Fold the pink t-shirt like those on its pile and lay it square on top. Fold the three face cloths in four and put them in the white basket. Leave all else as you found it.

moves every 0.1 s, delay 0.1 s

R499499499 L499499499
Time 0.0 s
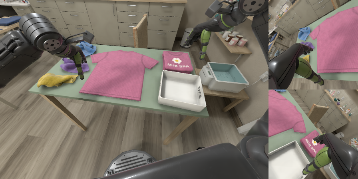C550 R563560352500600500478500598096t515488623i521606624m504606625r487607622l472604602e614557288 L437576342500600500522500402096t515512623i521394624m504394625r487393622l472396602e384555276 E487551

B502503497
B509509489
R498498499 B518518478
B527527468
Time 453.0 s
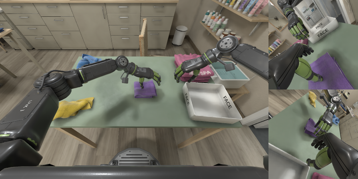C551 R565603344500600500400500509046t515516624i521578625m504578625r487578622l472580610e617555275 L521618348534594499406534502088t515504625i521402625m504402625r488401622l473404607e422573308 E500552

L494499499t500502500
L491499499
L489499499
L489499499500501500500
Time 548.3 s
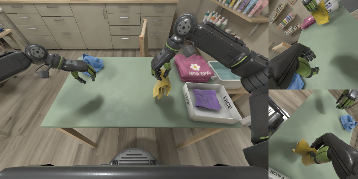C551 R531587335537593500407537501003t516542622i521561626m504560625r487556621l472558610e596555297 L435601344513599505407514466031t515476624i521430625m504430625r488429622l473428609e370553270 E500552

R506493497m501492498
Rl500499500
hold
R500499499t503522490r500499500
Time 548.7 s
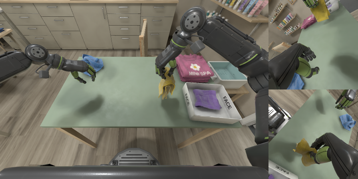C551 R535583333537593499407537502003t516542622i521561626m504559625r487555621l472557610e598553296 L435601344513599505407514466031t515476624i521430625m504430625r488429622l473428609e370553270 E500552

R500498499500501500500i499483494
Rm500492497
R501499499l500499500
Ri500482494r500499500
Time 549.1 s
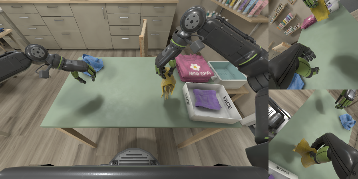C551 R535583333537593499407537503003t516542622i520561626m504559625r487554622l472556610e598553296 L435601344513599505407514466031t515476624i521430625m504430625r488429622l473428609e370553270 E500552

Ri500482493
hold
Rt503523489
hold
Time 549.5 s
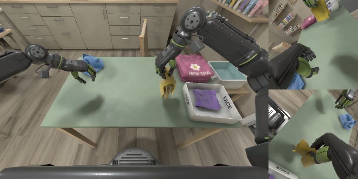C551 R535583333537593499407537503003t516541623i521560626m503558625r487553622l472555610e598553296 L435601344513599505407514466031t515476624i521430625m504430625r488429622l473428609e370553270 E500552

hold
hold
hold
hold
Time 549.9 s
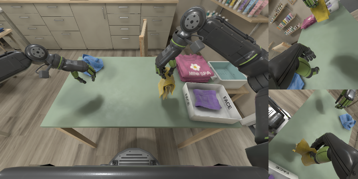C551 R535583333537593499407537503003t515541623i521560626m503558625r487553622l472555610e598553296 L435601344513599505407514466031t515476624i521430625m504430625r488429622l473428609e370553270 E500552

hold
hold
hold
hold
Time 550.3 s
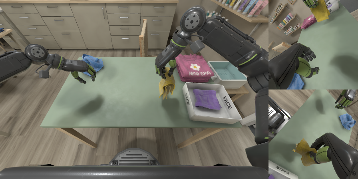C551 R535583333537593499407537503003t515541623i521560626m503558625r487553622l472555610e598553296 L435601344513599505407514466031t515476624i521430625m504430625r488429622l473428609e370553270 E500552

hold
hold
hold
hold
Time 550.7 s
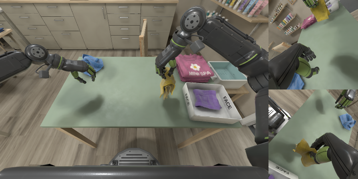C551 R535583333537593499407537503003t515541623i521560626m503558625r487553622l472555610e598553296 L435601344513599505407514466031t515476624i521430625m504430625r488429622l473428609e370553270 E500552

hold
hold
hold
hold
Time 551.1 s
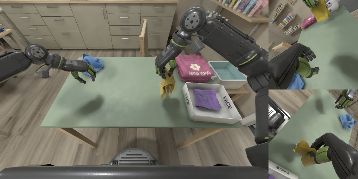C551 R535583333537593499407537503003t515541623i521560626m503558625r487553622l472555610e598553296 L435601344513599505407514466031t515476624i521430625m504430625r488429622l473428609e370553270 E500552

hold
hold
hold
hold
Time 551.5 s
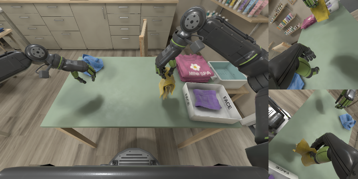C551 R535583333537593499407537503003t515541623i521560626m503558625r487553622l472555610e598553296 L435601344513599505407514466031t515476624i521430625m504430625r488429622l473428609e370553270 E500552

hold
hold
hold
hold
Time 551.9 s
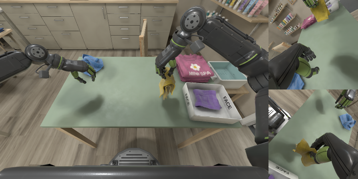C551 R535583333537593499407537503003t515541623i521560626m503558625r487553622l472555610e598553296 L435601344513599505407514466031t515476624i521430625m504430625r488429622l473428609e370553270 E500552

hold
hold
hold
hold
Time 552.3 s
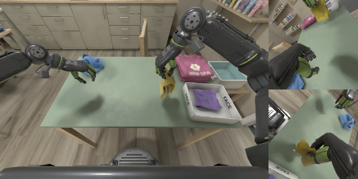C551 R535583333537593499407537503003t515541623i521560626m503558625r487553622l472555610e598553296 L435601344513599505407514466031t515476624i521430625m504430625r488429622l473428609e370553270 E500552

hold
hold
hold
R503497498
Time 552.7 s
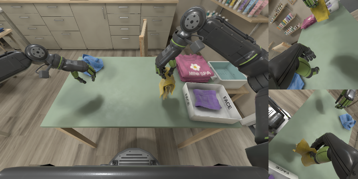C551 R535583333537593499407537503003t515541623i521560626m503558625r487553622l472555610e598553296 L435601344513599505407514466031t515476624i521430625m504430625r488429622l473428609e370553270 E500552

R507495498
R510493497500500499500
R513492497
R516491497500501499500
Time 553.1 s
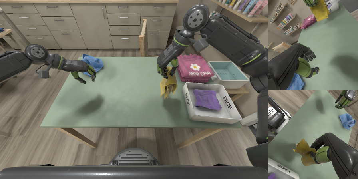C551 R537582333538593499407538503003t515541623i521560626m503558625r487553622l472555610e599552295 L435601344513599505407514466031t515476624i521430625m504430625r488429622l473428609e370553270 E500552

R519490496500501499500
R522489496500501498500
R525490496500501498500
R526493496500501498500
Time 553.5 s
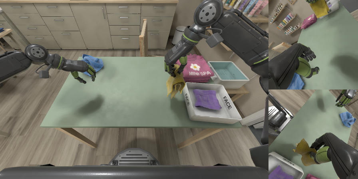C551 R545577331540592498408540504003t515541623i521560626m503558625r487553622l472555610e603551292 L435601344513599505407514466031t515476624i521430625m504430625r488429622l473428609e370553270 E500552

R527496496500501498500
R528497496500501498500
R528498496500501498500
R528498496500501498500
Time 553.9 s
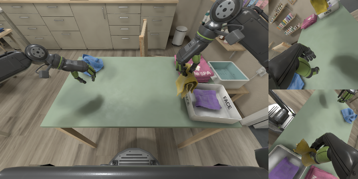C551 R557575330542591498410542505003t515541623i521560626m503558625r487553622l472555610e609550286 L435601344513599505407514466031t515476624i521430625m504430625r488429622l473428609e370553270 E500552

R528498496500502499500
R528498496500502499500
R529498496500501498500e510496485
R529498497500501498500
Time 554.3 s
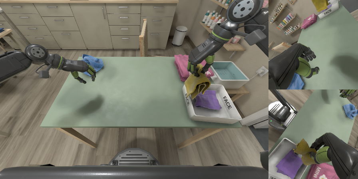C551 R569575328544590497410544507003t515541623i521560626m503558625r487553622l472555610e614551279 L435601344513599505407514466031t515476624i521430625m504430625r488429622l473428609e370553270 E500552

R528498497500501498500
R528499497500501498500
R528499497500501498500r501499500
R528500496500501498500
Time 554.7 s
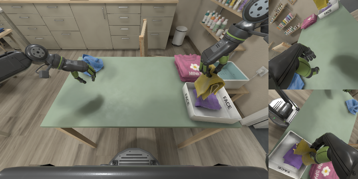C551 R582575327546589496412546509003t515541623i521560626m503558625r487553622l472555610e618550273 L434601344513599505407514466031t515476624i521430625m504430625r488429622l473428609e370553270 E500552

R529500496500502498500l501499500
R529500497500502497500r500499500
R529501497500501497500
R529502497499501498500
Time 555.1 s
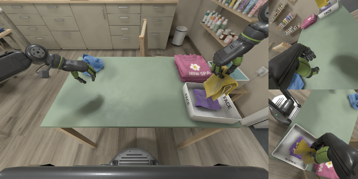C551 R595575326549587495414549510003t515541623i521560626m503558625r488553622l473554610e621550268 L434601344513599505407514466031t515476624i521430625m504430625r488429622l473428609e370553270 E500552

R528502497499501498500
R527503497500501497500
R525505497
R524509497500501498500
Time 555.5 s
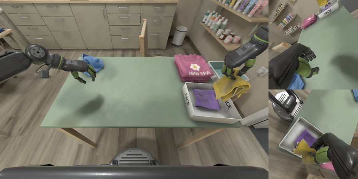C551 R606576325551586493415551511003t515541623i520560626m503558625r488553622l473554610e623550264 L434601344513599505407514466031t515476624i521430625m504430625r488429622l473428609e370553270 E500552

R520514498
R509518499
R497521499
R487520500501499501500
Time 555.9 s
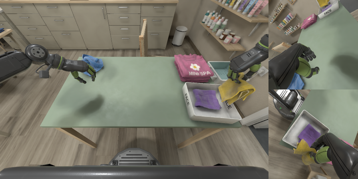C551 R615583325553585492416553512003t515541623i520560626m503558625r488553622l473554610e625552260 L434601344513599505407514466031t515476624i521430625m504430625r488429622l473428609e370553270 E500552

R481519500501500503500
R479518499501500505500
R480517499501500506500
R483515499501500508500
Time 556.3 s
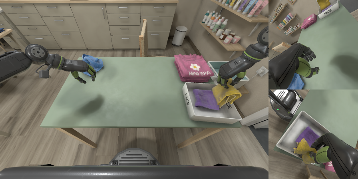C551 R608592325549587493414550512003t515541623i521560626m503558625r488553622l473554610e625554259 L434601344513599505407514466031t515476624i521430625m504430625r488429622l473428609e370553270 E500552

R486514499501500508500m501492496
R488512499501500507500
R490509499501500506500e501499498
R493507499501500505500
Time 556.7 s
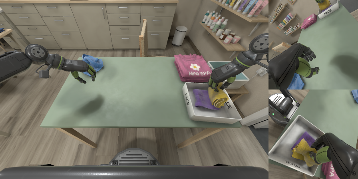C551 R601599325539592494409540512002t515541623i521560626m504558625r488552622l473554610e625556258 L434601344513599505407514466031t515476624i521430625m504430625r488429622l473428609e370553270 E500552

R495504500501500504500
R497502499
hold
hold
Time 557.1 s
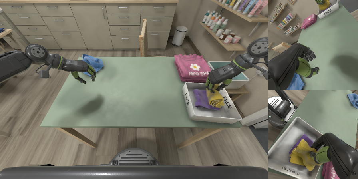C551 R599602325534594495407535513002t515542622i521560626m504558625r488552622l473554610e626556257 L434601344513599505407514466031t515476624i521430625m504430625r488429622l473428609e370553270 E500552

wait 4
R499498499
hold
hold
hold
R497501500500500502500
R493503500501500504500
R491505500501500505500
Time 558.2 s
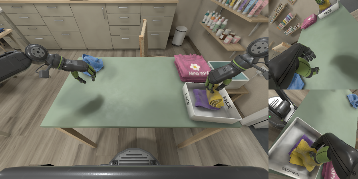C551 R598602325533594495407534513002t515542622i521560626m504559625r488552622l473554610e626556257 L434601344513599505407514466031t515476624i521430625m504430625r488429622l473428609e370553270 E500552

R490507500501500507500
R489509500501500508500
R490510500501500507500
R491510500501500507500
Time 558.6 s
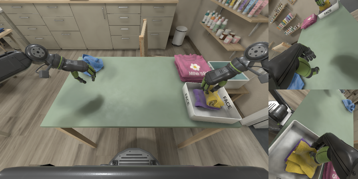C551 R594605326524597497404524513002t515542622i521560626m504559626r488552622l473554610e626557256 L434601344513599505407514466031t515476624i521430625m504430625r488429622l473428609e370553270 E500552

R492512499501500507500
R494513499501500507500
R495514499502500507500t503522490
R497512499501500506500
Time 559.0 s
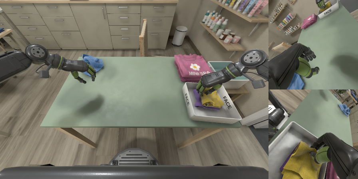C551 R590611326514599498402514513002t515542622i521561626m504559626r488552622l473554610e626559255 L434601344513599505407514466031t515476624i521430625m504430625r488429622l473428609e370553270 E500552

R498509499501500505500
R499505499
R500501499
hold
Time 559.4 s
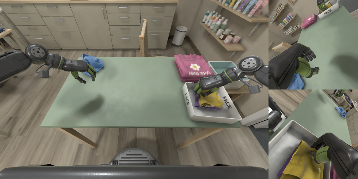C551 R589615326507600500401507513002t515543622i521561626m504559626r488552622l473554610e626560254 L434601344513599505407514466031t515476624i521430625m504430625r488429622l473428609e370553270 E500552

hold
Rt503518492i500484494m500493497r500501500l499502500
R499500499t501504498i500494497m500500498r500508500l499508500
Rt500487502i500505499m500508499r500514500l499512500
Rt499481502i499508499m500510499r500517500l500514500
Rt499480502i500509500m500510500r500511500l500509500
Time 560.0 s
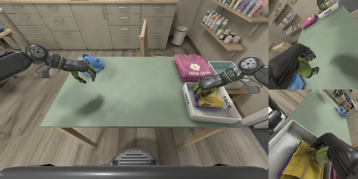C551 R588616326507600500401507513006t516540622i521562625m504562625r488559622l472561610e626560254 L434601344513599505407514466031t515476624i521430625m504430625r488429622l473428609e370553270 E500552

Rt499484501i500506500m500505500l501507500
Rt500489500i500502500m500501500
Rt500493500
Rt500497500
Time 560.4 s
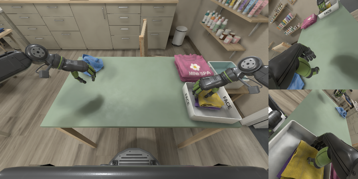C551 R588616326507600499401507513035t515520624i521571625m504571625r488570622l472571610e626560254 L434601344513599505407514466031t515476624i521430625m504430625r488429622l473428609e370553270 E500552

R501498499t500507500i500499500r500496500l500496500
R502498499t501517498i500495499m500498500
R502499499t502526495i500490498m501496499
R502499499t502524493i500489497m501495498
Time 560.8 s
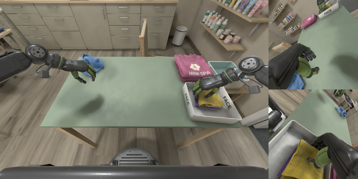C551 R589615326507600500401507513031t515523624i521569625m504570625r488567622l473569610e626560254 L434601344513599505407514466031t515476624i521430625m504430625r488429622l473428609e370553270 E500552

R502499499t501511497i500494499m500496499r500497500l500497499
R502499499t500500501i500498500m500497500r500496500l500496499
R502499499t500496502i500500501m500499501
Rt500495502r500497500l500497500
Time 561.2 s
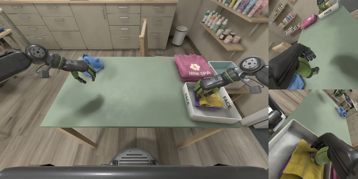C551 R590616326507600500401507513009t516540620i521563624m504565623r488565622l473566609e626560254 L434601344513599505407514466031t515476624i521430625m504430625r488429622l473428609e370553270 E500552

Rt499496502r500497500
Rt499496501l500498500
Rt499496501i500500501m500500501
Rr500499500l500499500
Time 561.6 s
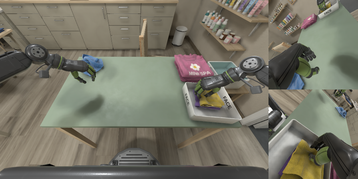C551 R590615326507600500401507513014t515534623i521563625m504565624r488560622l472563609e626560254 L434601344513599505407514466031t515476624i521430625m504430625r488429622l473428609e370553270 E500552

R500494499t500497501i500501501r500500499
R500487499500500501500t500495501i500503500m500502500r500505500l500504501
R500481499t500492501i500506500m500505500r500509500l500510500
R500477499500500501500t500492500i500507500m500506500r500510500
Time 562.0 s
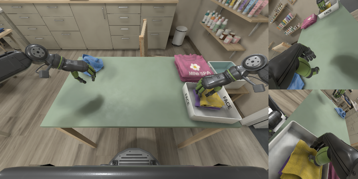C551 R590612326506600500401506513020t515529624i521565626m504566625r488562622l472564609e626559254 L434601344513599505407514466031t515476624i521430625m504430625r488429622l473428609e370553270 E500552

R500475498500500501500r500507500l500508500
R501476497500500501500
R503477495500500501500t500499500
R503479494500500502500
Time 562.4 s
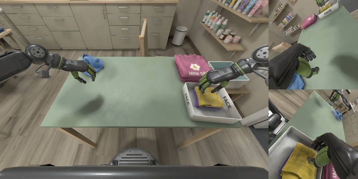C551 R591602325505600500401505513033t515523624i521571626m504571625r488571622l472574609e627558253 L434601344513599505407514466031t515476624i521430625m504430625r488429622l473428609e370553270 E500552

R502485495
R501493498
hold
hold
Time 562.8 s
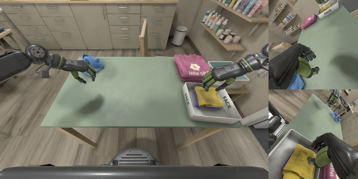C551 R592597324503600500401503513033t515522624i521571626m504571625r488571622l472574609e627556252 L434601344513599505407514466031t515476624i521430625m504430625r488429622l473428609e370553270 E500552

hold
R497498499500501500500 L498499500500498500500
R494498500500502500500 L497499502500496500500
R490497500500502500500 L496499503500493500500
R488496500500503501500l500499500 L495499505500491500500
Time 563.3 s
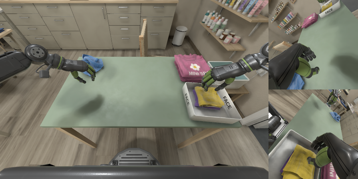C551 R590597324503600499401503515033t515522624i521571626m504571625r488571622l472574609e627556252 L434601345513599505408514463031t515476624i521430625m504430625r488429622l473428609e370553270 E500552

R485496501501504501500 L493499506500489500500
R482496502501504501500t500501500i500499500 L492499507499488500500
R479495502500505502500 L492499508499486501500
R477495503500506502500 L492499510500484501500
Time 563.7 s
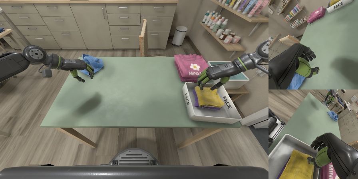C551 R585596325502600500402502519033t515522624i521571626m504571625r488571622l472573609e627556252 L432601347512599507414514451031t515476624i521430625m504430625r488429622l473428609e369552268 E500552

R477496503501505502500e499497505 L492499510500483500500
R477496502501505502500t500501500i500499500r500499500 L491499510500483500500i500501500r500501500l500501500
R477496502501506502500m500499500 L492499509500484501500
R477497502501506502500 L492498509500484501500
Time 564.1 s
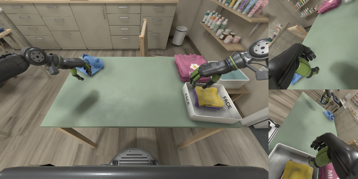C551 R574594327499600500404499527032t515523624i521570626m504571625r488571622l472573609e626556254 L428601353509599509431513429031t515476624i521430625m504430625r488430622l473428609e369551267 E500552

R477498503500505501500 L493499510500483500500
R477499503500504501500i500501500 L494499510499483500500t500499500
R477499503501504501500 L495499509499484501500m500501500e503494505
R477499503501504501500i500500499 L495499509499484501500
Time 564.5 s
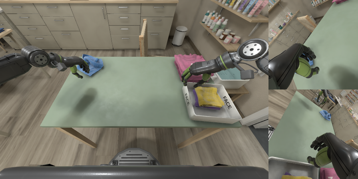C551 R564594329497600500406497535030t515524624i521569626m504570625r488570622l472573609e625557258 L424601357507599510450512414031t515476624i521431625m504430625r488430622l473428609e369550268 E500552

R478499503501503501500 L496499509500483501500
R477500503501503501500 L496500509500483501500
R477500502500503501500 L497499509499483500500
R477499502500503500500i500500501 L498499510500483500500
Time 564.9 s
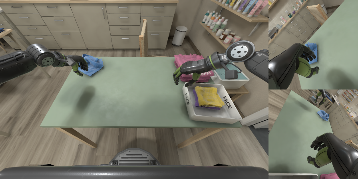C551 R554594330496600502408496540030t515524624i521569625m504570625r488570622l472573609e623558263 L422601362503599510473510404029t515475624i521431625m504431625r488430622l473428609e371549271 E500552

R477499503501504500500 L498500510500483500500
R477500503501504501500i500502500l500499500 L498501509500483500500
R477501503500503501500i500499500 L498501509500484500500
R477501503500503501500 L499502509499484500500
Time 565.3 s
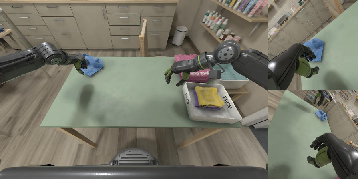C551 R544594332495600502411495545030t515524624i521570625m504570625r488570622l472573609e620560269 L421602366501600510499510400029t515475624i521431625m504431625r488430622l473428609e374549276 E500552

R477500503501504501500i500499500e491500515 L499504509499483500500e510498517
R477500503501504500500e491499515 L498505508500483500500e511498517
R478501502501503500500 L498504508500484500500
R477502502501503501500 L499505508499484500500
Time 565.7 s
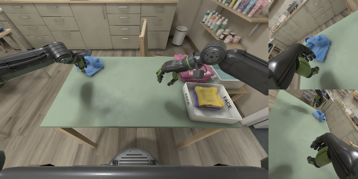C551 R535595334495600503413494549030t515524624i521569625m504570625r488570622l472572610e616560276 L421603370499600509521509403029t515475624i521431625m504431625r488430622l473428609e378549283 E500552

R477502503500503501500m500499500 L499506509499484500500
R477502504500503501500 L499507509500483501500t500499500r500501500
R477503504501504500500 L499507509500483501500
R478503503501504500500 L500506508500484500500
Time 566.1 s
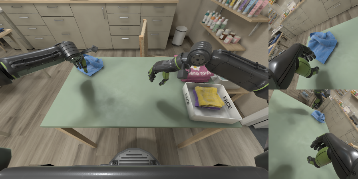C551 R523596336494600503416493553030t515524624i521569625m504569625r488570622l472572610e611562283 L420607375497600507547508412029t515475624i521431625m504431625r488431622l473428609e385550290 E500552

R480502502501503501500 L500506507499485500500
R481502502501503501500 L500506507499486500500
R484503502 L501504506500489500500t500501500
R487502501500502500500 L501503504500491500500
